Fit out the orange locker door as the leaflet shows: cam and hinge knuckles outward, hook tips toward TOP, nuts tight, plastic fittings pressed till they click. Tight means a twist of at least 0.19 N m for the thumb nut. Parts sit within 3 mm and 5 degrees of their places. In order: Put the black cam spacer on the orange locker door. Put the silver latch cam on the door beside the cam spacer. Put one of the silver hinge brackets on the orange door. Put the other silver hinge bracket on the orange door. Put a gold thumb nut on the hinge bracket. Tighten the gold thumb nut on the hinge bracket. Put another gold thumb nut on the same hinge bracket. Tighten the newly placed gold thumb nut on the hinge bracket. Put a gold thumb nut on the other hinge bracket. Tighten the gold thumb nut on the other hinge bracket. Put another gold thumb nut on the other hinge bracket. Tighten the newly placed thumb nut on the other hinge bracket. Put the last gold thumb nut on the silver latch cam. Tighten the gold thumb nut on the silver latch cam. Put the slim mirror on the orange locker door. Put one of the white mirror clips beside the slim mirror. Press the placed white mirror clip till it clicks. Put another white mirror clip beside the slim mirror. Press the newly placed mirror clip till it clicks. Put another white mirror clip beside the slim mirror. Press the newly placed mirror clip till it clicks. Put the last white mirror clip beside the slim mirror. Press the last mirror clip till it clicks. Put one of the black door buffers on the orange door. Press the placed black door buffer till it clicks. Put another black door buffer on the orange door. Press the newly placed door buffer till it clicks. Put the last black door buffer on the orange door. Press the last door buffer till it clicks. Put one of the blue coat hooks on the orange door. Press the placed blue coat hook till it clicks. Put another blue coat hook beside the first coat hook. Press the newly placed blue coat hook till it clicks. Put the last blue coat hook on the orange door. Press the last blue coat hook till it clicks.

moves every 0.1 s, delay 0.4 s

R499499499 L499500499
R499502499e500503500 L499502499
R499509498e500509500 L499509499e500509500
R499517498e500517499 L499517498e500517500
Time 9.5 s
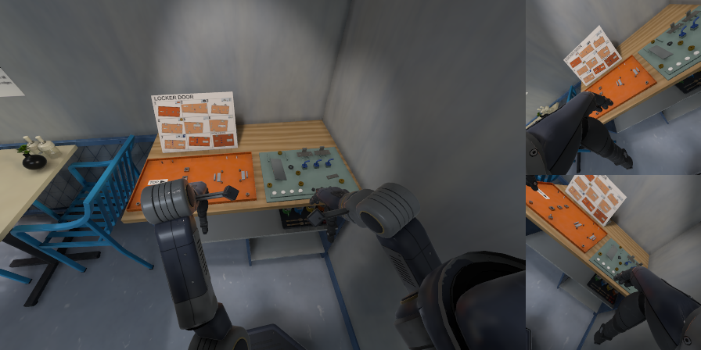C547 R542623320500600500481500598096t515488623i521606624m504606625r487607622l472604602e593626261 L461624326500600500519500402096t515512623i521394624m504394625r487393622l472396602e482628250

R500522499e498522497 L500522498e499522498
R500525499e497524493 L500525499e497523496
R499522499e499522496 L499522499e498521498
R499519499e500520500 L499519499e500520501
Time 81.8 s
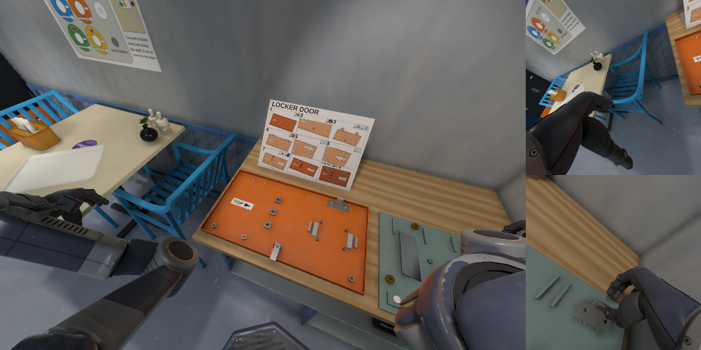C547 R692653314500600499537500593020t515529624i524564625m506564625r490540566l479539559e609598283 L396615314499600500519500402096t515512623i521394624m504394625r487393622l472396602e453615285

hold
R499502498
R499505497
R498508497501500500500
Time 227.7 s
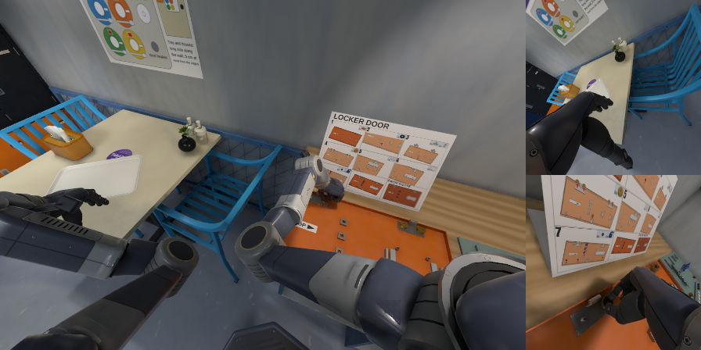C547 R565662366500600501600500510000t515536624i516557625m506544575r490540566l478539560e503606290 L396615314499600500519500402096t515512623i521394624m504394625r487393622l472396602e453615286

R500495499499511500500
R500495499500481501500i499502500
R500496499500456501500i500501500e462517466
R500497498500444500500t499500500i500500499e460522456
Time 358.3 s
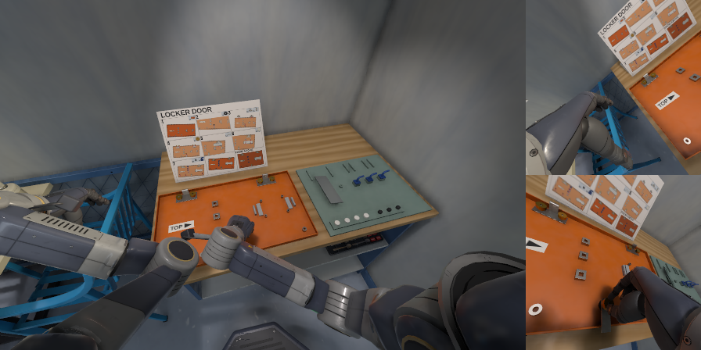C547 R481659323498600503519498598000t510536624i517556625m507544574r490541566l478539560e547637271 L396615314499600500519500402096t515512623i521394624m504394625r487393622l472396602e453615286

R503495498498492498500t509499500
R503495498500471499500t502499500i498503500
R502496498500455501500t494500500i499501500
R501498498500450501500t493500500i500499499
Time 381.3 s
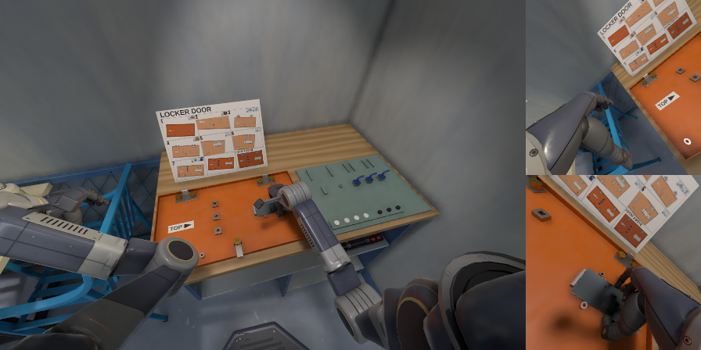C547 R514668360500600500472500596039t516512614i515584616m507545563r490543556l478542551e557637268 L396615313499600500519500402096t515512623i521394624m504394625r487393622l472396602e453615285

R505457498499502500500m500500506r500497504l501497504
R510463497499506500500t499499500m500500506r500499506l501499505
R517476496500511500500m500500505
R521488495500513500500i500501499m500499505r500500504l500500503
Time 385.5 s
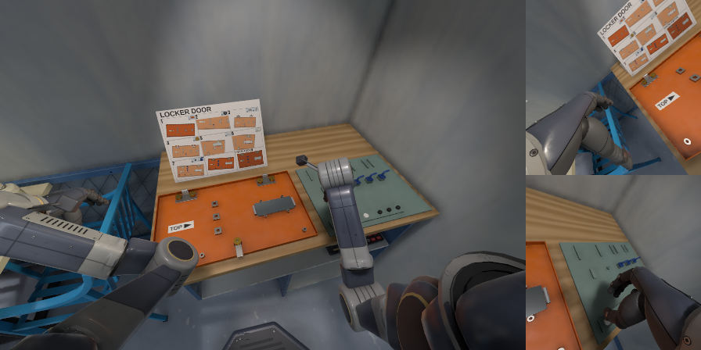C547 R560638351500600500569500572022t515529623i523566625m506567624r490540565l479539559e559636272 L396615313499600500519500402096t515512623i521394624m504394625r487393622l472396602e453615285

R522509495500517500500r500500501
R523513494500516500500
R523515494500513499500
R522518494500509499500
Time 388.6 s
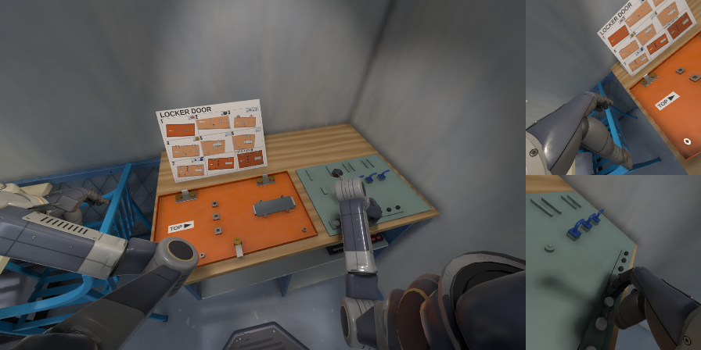C547 R588663345500600500597500526026t514526624i524567625m506567625r490540566l479539559e558638263 L396615313499600500519500402096t515512623i521394624m504394625r487393622l472396602e453615285

Rt501502500i501497500m500497500
Rt501504500i500495500m500496500
Ri500495500m500496500
Rt500505500i500495500m500496500
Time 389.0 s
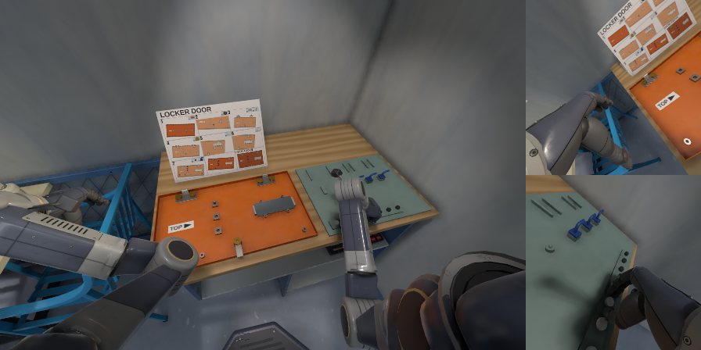C547 R588663345500600500597500526026t514526624i523567625m506567625r490540566l479539559e558638264 L396615313499600500519500402096t515512623i521394624m504394625r487393622l472396602e453615285

Ri500496500m500496500
Rt500504500m500496500
Rt501501500i500499500m500501500
Rt501506498i500497499m500499499r500500499l500500499
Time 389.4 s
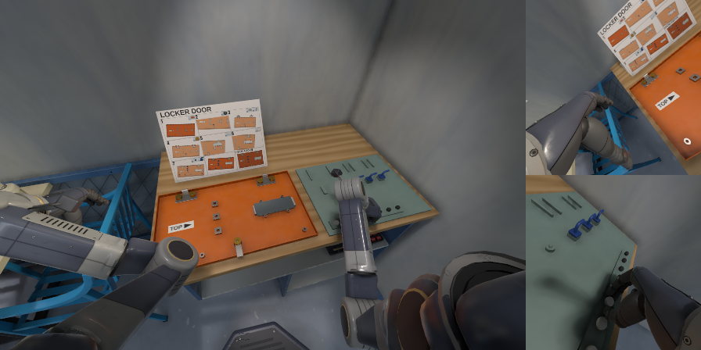C547 R588663345500600500597500526018t515529624i524562625m506563625r490540566l479539559e558638264 L396615313499600500519500402096t515512623i521394624m504394625r487393622l472396602e453615286

R500501499t501511497i499495498m500496498r500500497l500500497
Rt501513496i499493498m500494498l501500497
Rt501511497r500500497
Ri499493498r500500497l501501498
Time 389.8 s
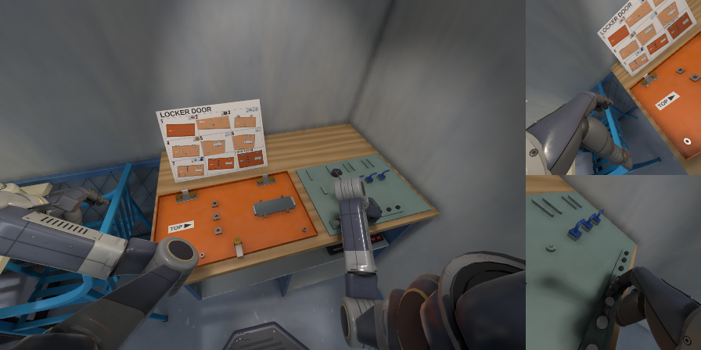C547 R588663345500600500597500526015t515531625i524560626m506561625r490540566l479539559e558638264 L396615313499600500519500402096t515512623i521394624m504394625r487393622l472396602e453615286

Rl501501498
Rt502511497r500500497l500500498
Rl500500498
Rr500501497l500500498
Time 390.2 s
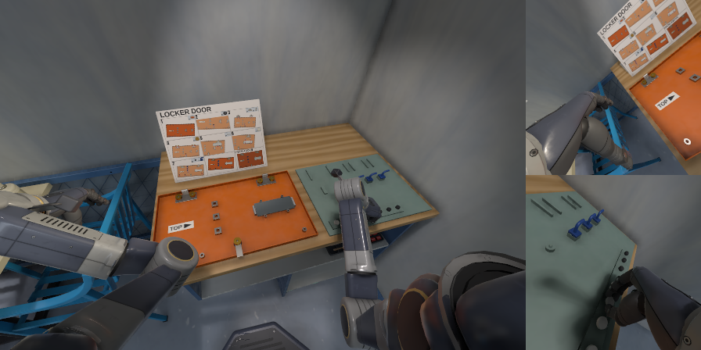C547 R588663345500600500597500526011t514533624i524559625m507559625r490540562l479540556e558638264 L396615313499600500519500402096t515512623i521394624m504394625r487393622l472396602e453615285

hold
R500500499r500501498l500501498
R500496499
R499491499
R491485501r499501499l500501499
R481481502
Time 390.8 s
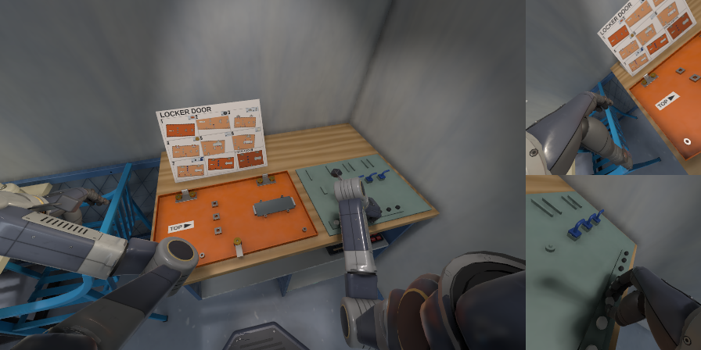C547 R588663345500600500597500526011t515533624i524559625m507559625r490541558l479540553e558638264 L396615313499600500519500402096t515512623i521394624m504394625r487393622l472396602e453615285

R467479504
R454480507e501495521
R444485508e498493524
R438491509
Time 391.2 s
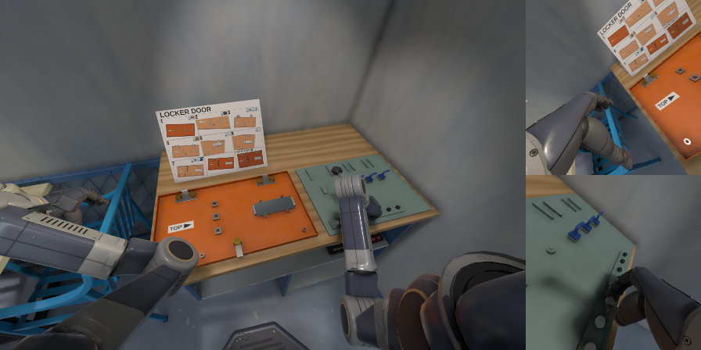C547 R586660345500600500597500526011t515533624i524559625m507559625r490541557l478541551e558638265 L396615313499600500519500402096t515512623i521394624m504394625r487393622l472396602e453615285

R437497508
R441501507e477492521
R449504507e472493515
R455507506e473494512
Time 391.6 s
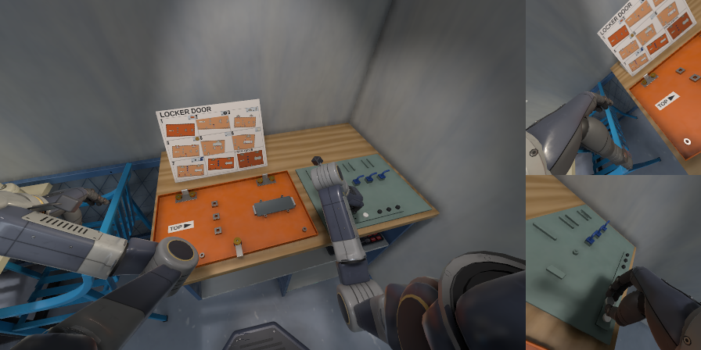C547 R564651349500600500597500526011t515533624i524559625m507559625r490542556l478542551e556635276 L396615313499600500519500402096t515512623i521394624m504394625r487393622l472396602e453615285

R462508505
R469508504
R480512503
R491515501
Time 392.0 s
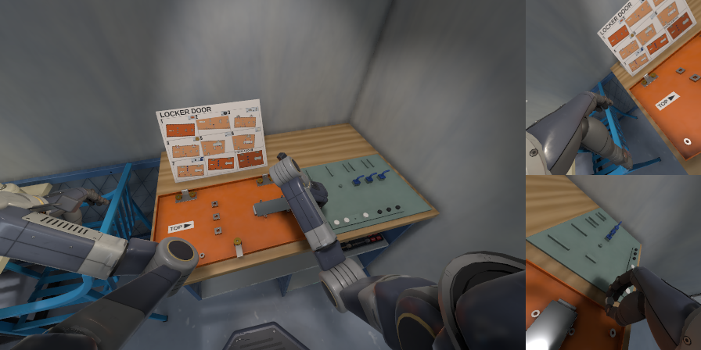C547 R542652352501600500597499526011t515533624i524559625m507559625r490542556l478542551e548632282 L396615313499600500519500402096t515512623i521394624m504394625r487393622l472396602e453615285

R498512499
R500508499
R501504499
hold
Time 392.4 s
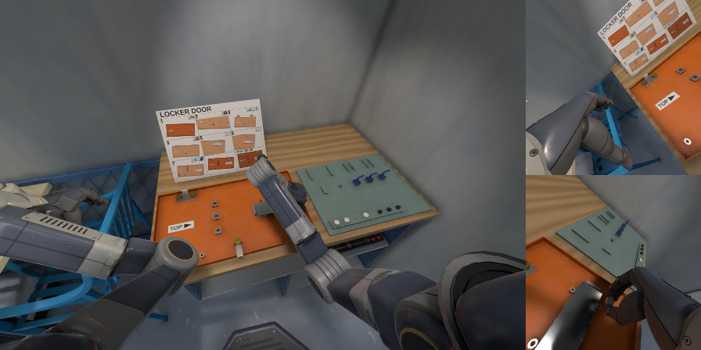C547 R528656354500600500597500526011t515533624i524559625m507559625r490542556l478542551e542630285 L396615313499600500519500402096t515512623i521394624m504394625r487393622l472396602e453614285

hold
hold
hold
hold
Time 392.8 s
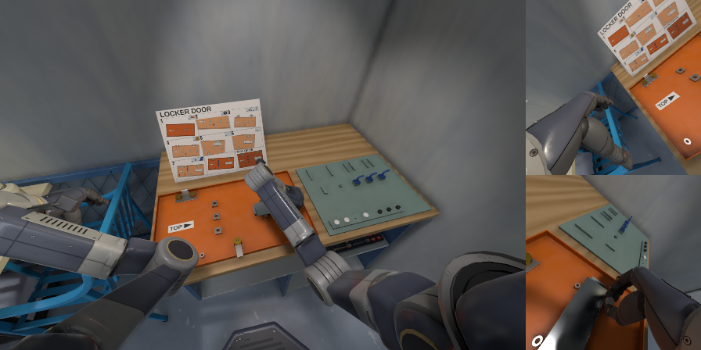C547 R527660354500600500597500526011t515533624i524559625m507559625r490542556l478542551e542630284 L396615313499600500519500402096t515512623i521394624m504394625r487393622l472396602e453614285

R501499499
Rt503510497m499494498r500501499
hold
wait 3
Rt500507498i499495498m500498498
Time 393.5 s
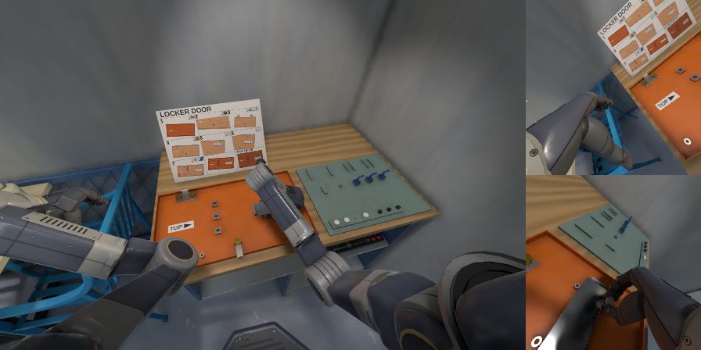C547 R527660354500600500597500526010t515533624i524559625m506559625r490542556l478542551e542630284 L396615313499600500519500402096t515512623i521394624m504394625r487393622l472396602e453614285

hold
hold
hold
R500500500
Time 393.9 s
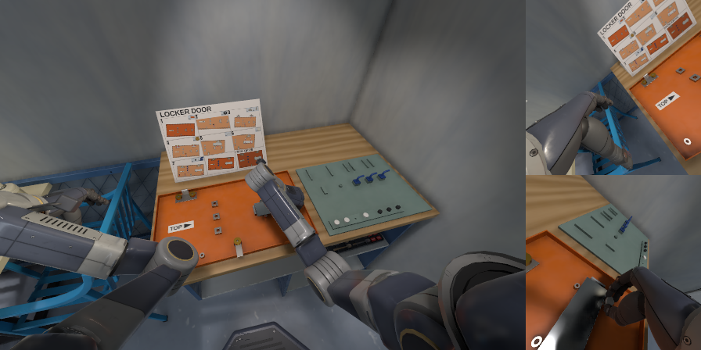C547 R527660354500600500597500526010t516533624i524559625m506558625r490543555l478542551e542630284 L396615313499600500519500402096t515512623i521394624m504394625r487393622l472396602e453614285

R500502500
R500503500
R500504499
R500504499
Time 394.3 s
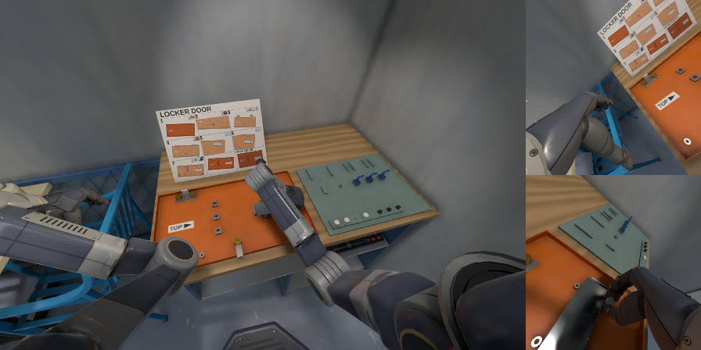C547 R527660354500600500597500526011t515533624i524558625m506559624r490543555l478542551e542630284 L396615313499600500519500402096t515512623i521394624m504394625r487393622l472396602e453614285

R501503499
hold
hold
R500500499
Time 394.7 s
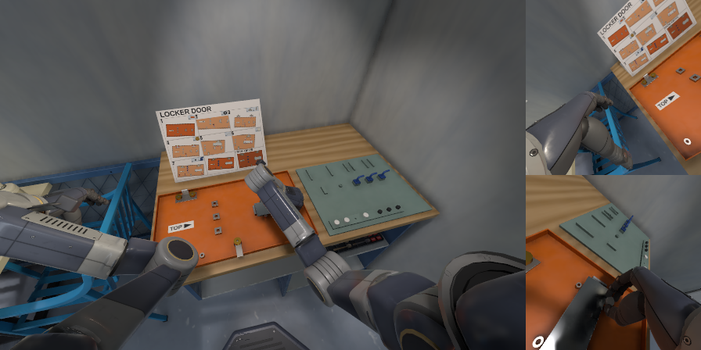C547 R527662355500600500597500526011t515533624i524558625m506559624r490543555l478542551e541631284 L396615313499600500519500402096t515512623i521394624m504394625r487393622l472396602e453614285

hold
hold
hold
Rt500506499i499496499m500498500
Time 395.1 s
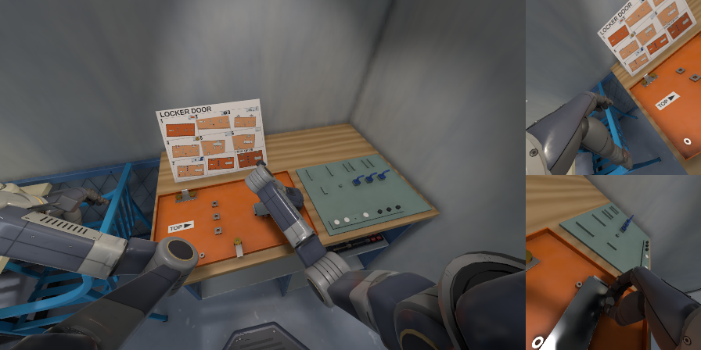C547 R527663355500600500597500526011t515533624i524558625m506559624r490543555l478542551e542631284 L396615313499600500519500402096t515512623i521394624m504394625r487393622l472396602e453614285

R501500500t500502500i499498500m500499500
R501501500t500499500i500501500m500501500
R500499499t501498500i500502500m500502500
R500492499t501497500i500503500m500503500
R499486498t500497500i500504500m500504500
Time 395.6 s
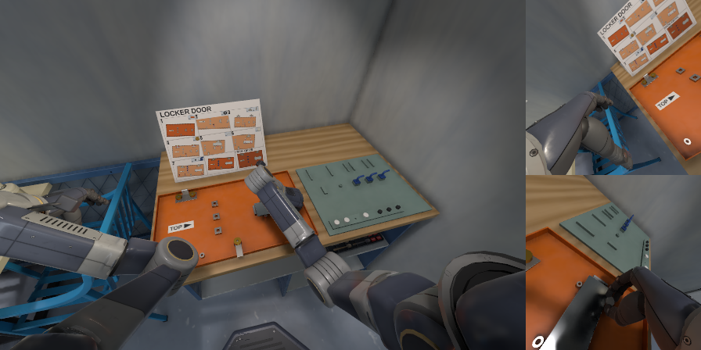C547 R527663355500600500597500526011t515533624i524558625m506559624r490543555l478542551e542631283 L396615313499600500519500402096t515512623i521394624m504394625r487393622l472396602e453614285

R493490492i500505500r500499502l500499501
R487498487m500503501r500498506l501497503
R490505489t500499500m500502501r500499504l500499504
R496508495i500501500m500502501r500499503l500499503
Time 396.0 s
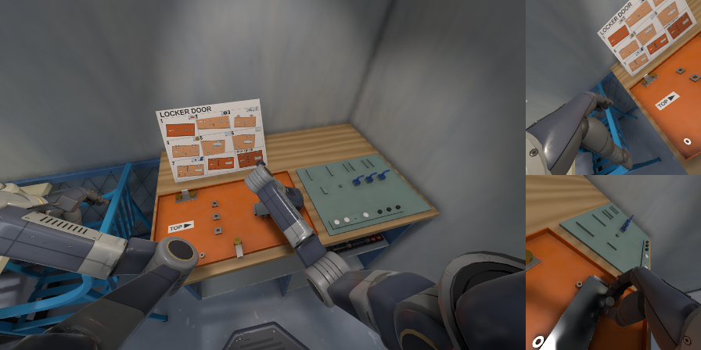C547 R526662355500600500597500526016t515530624i524561625m506561624r490543555l478542551e541630284 L396615313499600500519500402096t515512623i521394624m504394625r487393622l472396602e453614285

R500510498r500499505l501499505
R501510498
R501513497r500500504l501500504
R501515497i500502501
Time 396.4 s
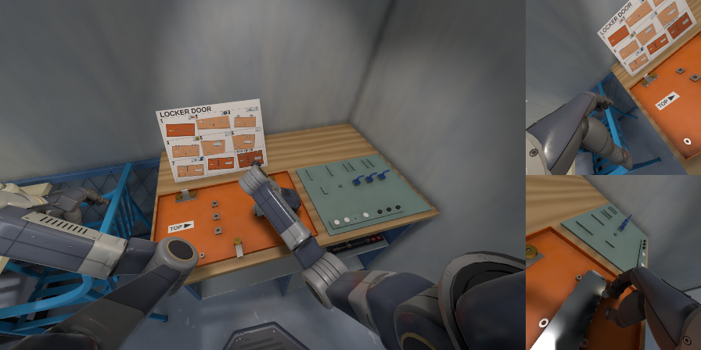C547 R523660351500600500597500526022t515528624i524565625m506565625r490541560l478540554e540631283 L396615313499600500519500402096t515512623i521394624m504394625r487393622l472396602e453614285

R500514497i500503502
Ri500504502
Ri500505502
hold
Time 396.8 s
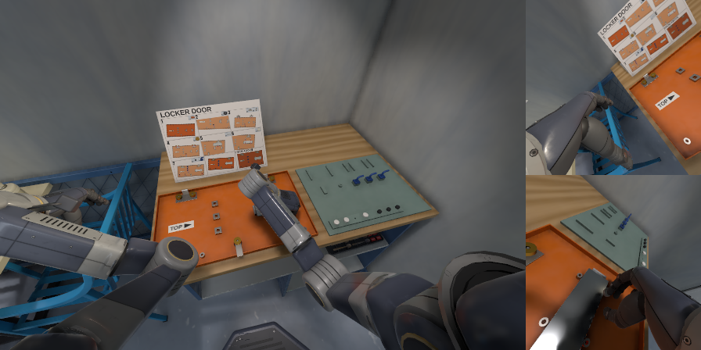C547 R523662352501600502597499525023t515528624i524564624m506566626r490540565l479539559e540631283 L396615314499600500519500402096t515512623i521394624m504394625r487393622l472396602e453615286

R500512497t500499500i501507503m501501500
R500500498
R502487499i501507503m500501500
R512479500i501506501e498499501
R523478498i500499499e497501494
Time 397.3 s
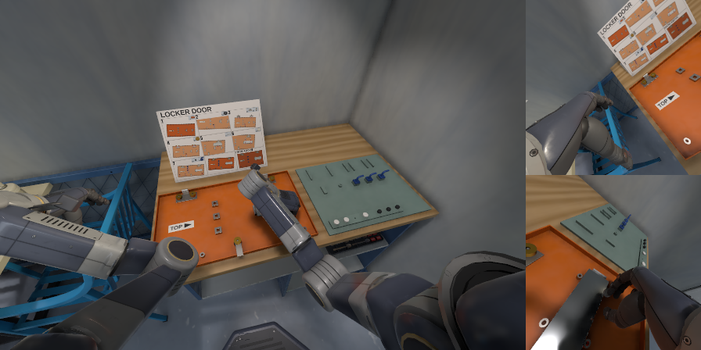C547 R523662352501600503597498525023t515528624i523564624m506566626r490540566l479539560e540631283 L396615314499600500519500402096t515512623i521394624m504394625r487393622l472396602e453615286

R538482496i500497499e506505489
R552486496i499496499
R561492497
R565496497
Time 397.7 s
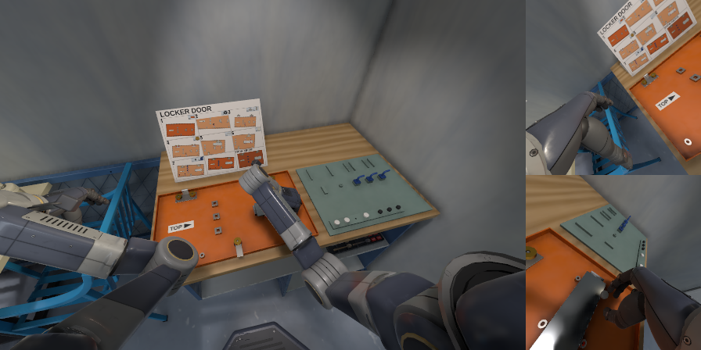C547 R524657351500600500597500526028t515527624i524571627m506567626r490540566l479539560e540631282 L396615313499600500519500402096t515512623i521394624m504394625r487393622l472396602e453614285

R565498496
R564500496
R561502496
R556504496
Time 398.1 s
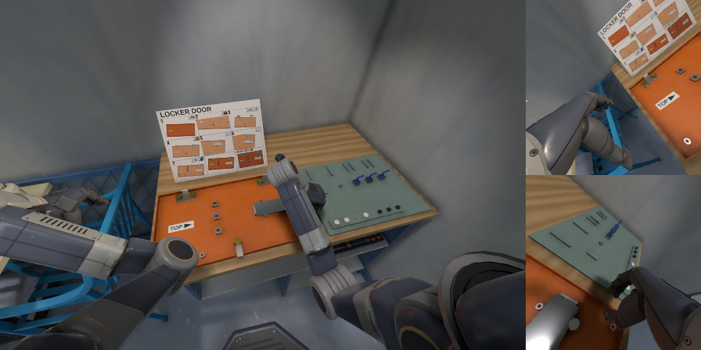C547 R545651350500600500597500526026t515527624i524567626m506567626r490540566l479539560e545634277 L396615313499600500519500402096t515512623i521394624m504394625r487393622l472396602e453615286

R549508497
R543512498
R536513497
R528512497
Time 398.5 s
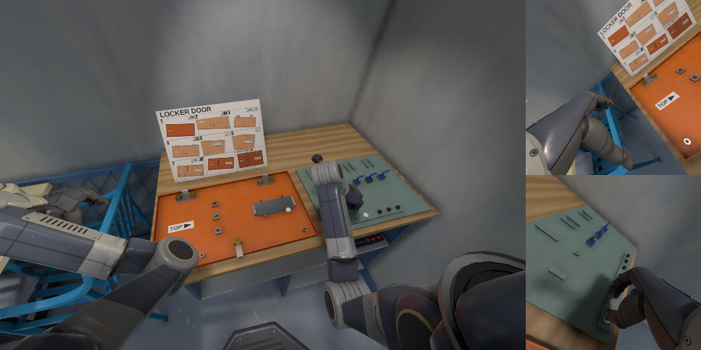C547 R577652349499600500597501526026t515527624i523567626m506567626r490540566l479539560e552636271 L396615313499600500519500402096t515512623i521394624m504394625r487393622l472396602e453615285

R518513498
R508514499
R503511499
R500507499
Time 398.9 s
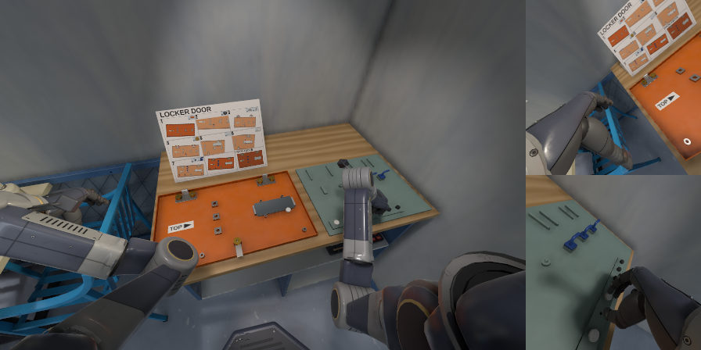C547 R593656348499600500597501526026t515527624i523567626m506567626r490540566l479539560e554637270 L396615313499600500519500402096t515512623i521394624m504394625r487393622l472396602e453615285

hold
hold
R500500500
hold
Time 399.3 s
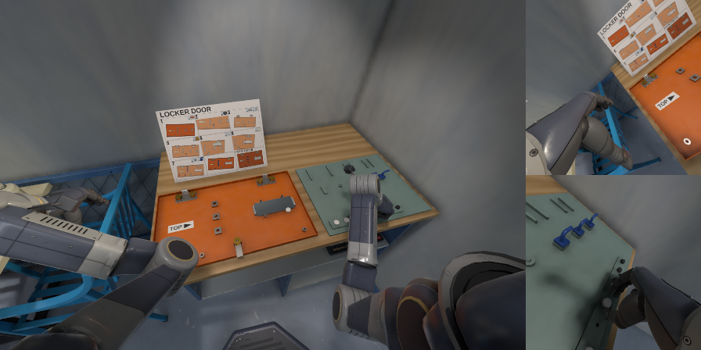C547 R599662348500600500597500526026t515527624i523567626m506567626r490540566l479539560e554637268 L396615313499600500519500402096t515512623i521394624m504394625r487393622l472396602e453615285

hold
hold
Ri501501500
hold
Rt500499500
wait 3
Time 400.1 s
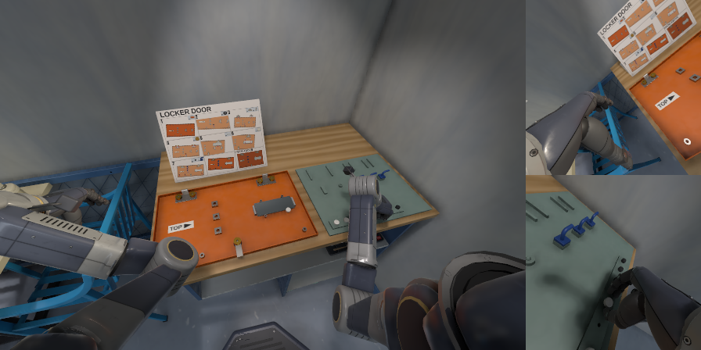C547 R599663348500600500597500526026t515527624i524567626m506567626r490540566l479539560e554637268 L396615313499600500519500402096t515512623i521394624m504394625r487393622l472396602e453615285

Rt501500500
R499500499
hold
Ri499499500
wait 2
R499500499500501500500
R498501500
R498501500t499500500
hold
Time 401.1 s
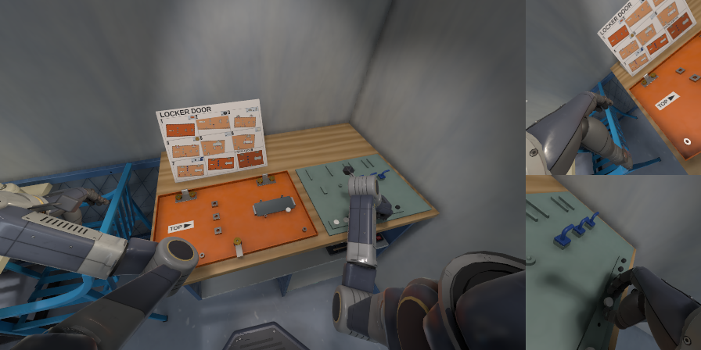C547 R598663348500600500597500526026t515526624i523567626m506567626r490540566l479539560e554637268 L396615313499600500519500402096t515512623i521394624m504394625r487393622l472396602e453615285

hold
hold
Rt500504500i500495500m500495500
hold
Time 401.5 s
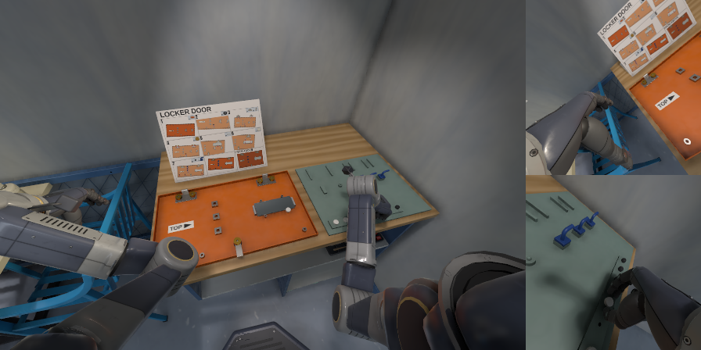C547 R598663348500600500597500525026t515526624i523567626m506567625r490540566l479539560e554637268 L396615313499600500519500402096t515512623i521394624m504394625r487393622l472396602e453615286

Rt500505500i500494500m500495500
Rt500504500i500495500m500496500
Rt500499500i500498500m500499500
Rt500504499i500498499m500498499l500500499
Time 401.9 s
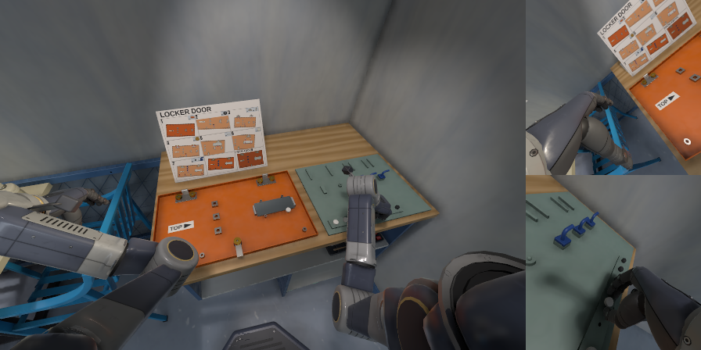C547 R598663348500600500597500525022t515528624i523565626m506564626r490540566l479539560e554637268 L396615313499600500519500402096t515512623i521394624m504394625r487393622l472396602e453615285

Rt501508497i500496498m500497498r500500497l500500497
Rt501512497i499495498m500495498
Ri499495498r500500497l501500497
Ri499494498r500500497l501501498
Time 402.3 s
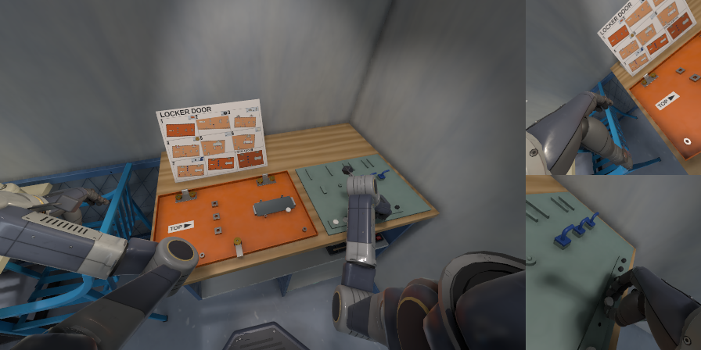C547 R598663348500600500597500525015t515530624i523560626m506560625r490540566l479539559e554637268 L396615313499600500519500402096t515512623i521394624m504394625r487393622l472396602e453615285

Rt501510497i499493498m500496498l501501498
Rr500500497l500500498
R500500499l500500498
Rr500501497l500500498
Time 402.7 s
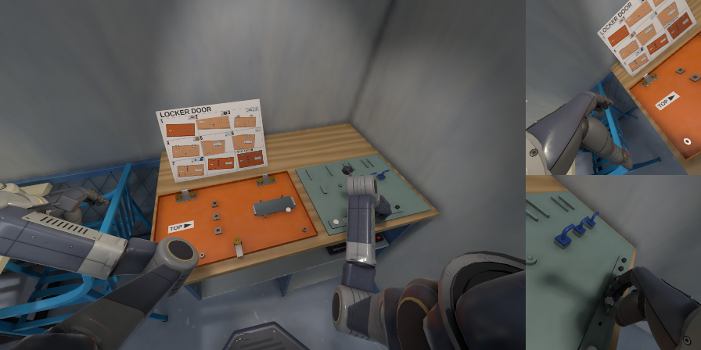C547 R598663348500600500597500525011t515533624i523560625m506558624r490540562l479539556e554637268 L396615313499600500519500402096t515512623i521394624m504394625r487393622l472396602e453615285

hold
Rr500501498l500501498
R500497499
R500492499
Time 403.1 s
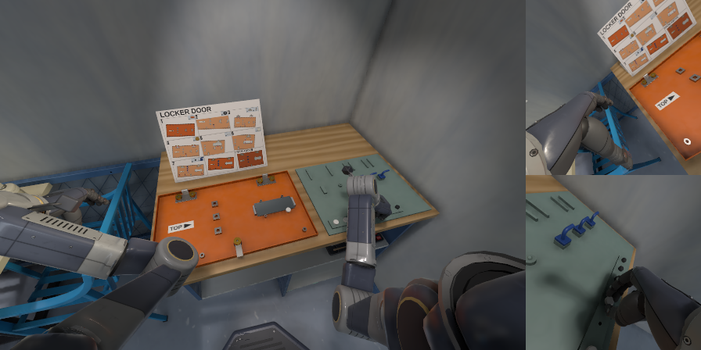C547 R598663348500600500597500525010t515533624i524560625m506557624r490541558l479540553e554637268 L396615313499600500519500402096t515512623i521394624m504394625r487393622l472396602e453615285

R494486501r499501499l500501499
R485481504
R471478509
R457478513t502510497r500502499
R446483516
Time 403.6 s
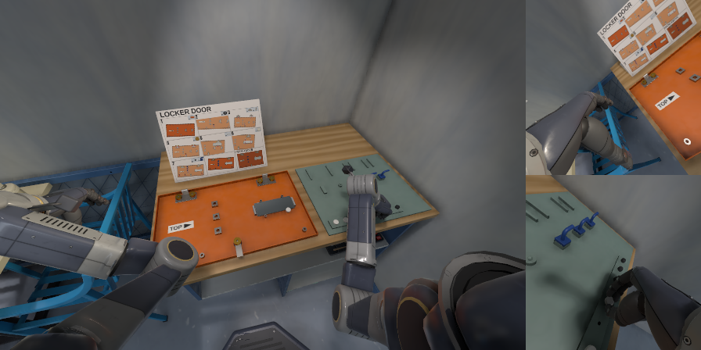C547 R597661348500600500597500525010t515533624i524560625m506557624r490541557l478541551e554637269 L396615313499600500519500402096t515512623i521394624m504394625r487393622l472396602e453615285

R439490519
R436495520
R436498520
R438500519
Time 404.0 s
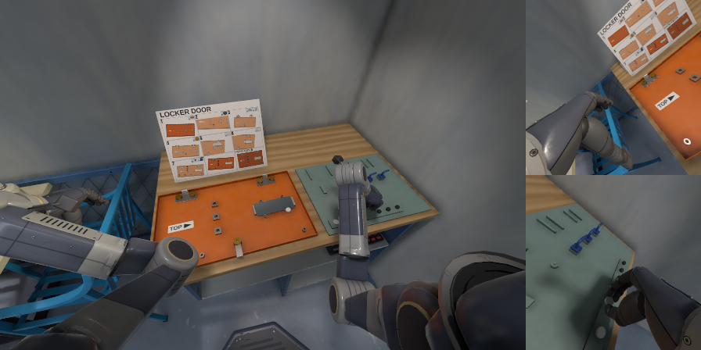C547 R585653352500600500597500525010t515533624i524560625m506557624r490542556l478542551e553635274 L396615313499600500519500402096t515512623i521394624m504394625r487393622l472396602e453615285

R441501518
R446503516
R453506514
R460508512
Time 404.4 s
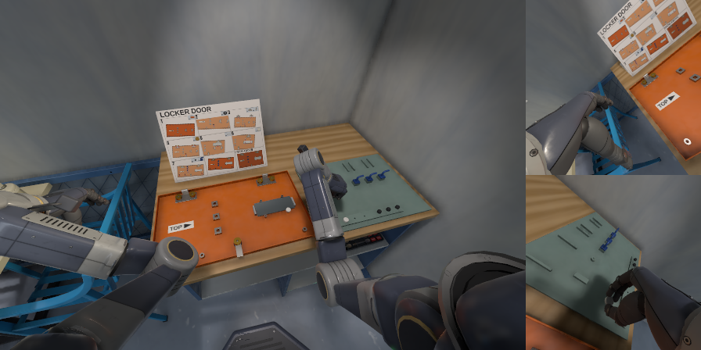C547 R557650361501600500597499525010t515533624i524560625m506557624r490543555l478542551e546631284 L396615313499600500519500402096t515512623i521394624m504394625r487393622l472396602e453615285

R466509510
R476511506
R488514503
R497513501
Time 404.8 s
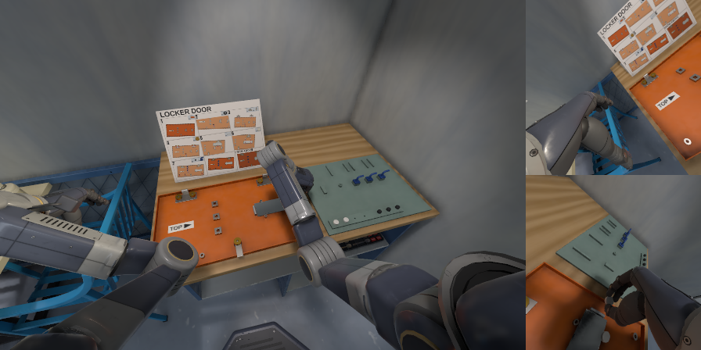C547 R531653369501600500597499525010t515533624i524560625m506557624r490543555l478542551e534623294 L396615313499600500519500402096t515512623i521394624m504394625r487393622l472396602e453615285

R500509500
R501505499
hold
hold
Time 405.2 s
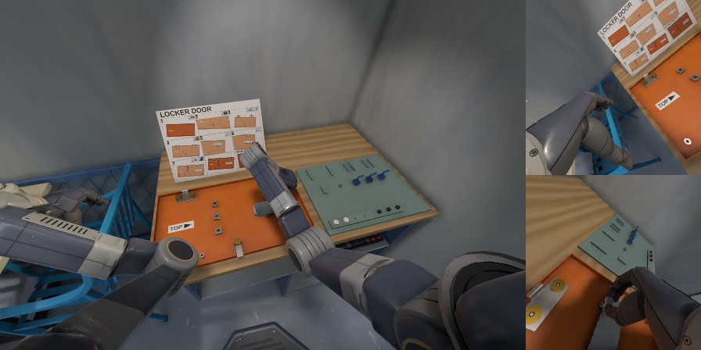C547 R522658372501600500597500525010t515533624i524560625m506557624r490543555l478542551e530620295 L396615313499600500519500402096t515512623i521394624m504394625r487393622l472396602e453615285

hold
hold
hold
R501499499
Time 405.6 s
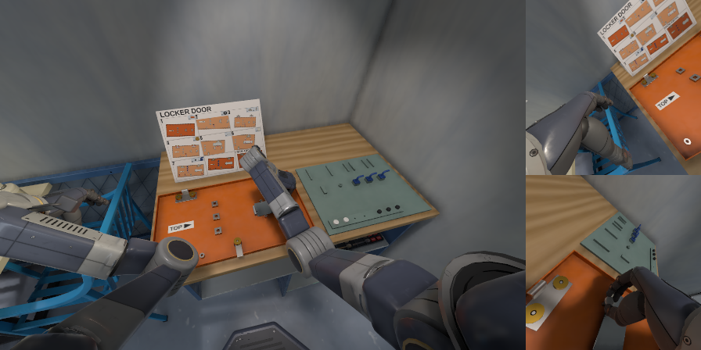C547 R522660372500600500597500525010t515533624i524560625m506557624r490543555l478542551e530620295 L396615313499600500519500402096t515512623i521394624m504394625r487393622l472396602e453615285

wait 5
R501501498500499500500
R501502498
R501503499
R500504499
R500504499
R500503499
